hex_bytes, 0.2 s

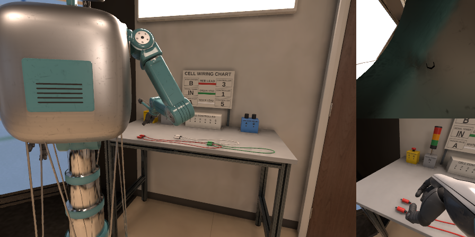R -193 281 1148, -53 83 16, 29 0 96, 11, tips 18 28 106, 17 66 108, 6 44 74. L -584 325 765, 22 77 -60, 11 -63 -77, 96, tips 15 12 123, 21 -106 124, 4 -106 125. Base. Camera 1228, 1 20 98, 100 -3 0

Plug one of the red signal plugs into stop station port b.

800800800800800800E1380080080080080080080080080080080080080080080000080080080080080080080080080083882182D
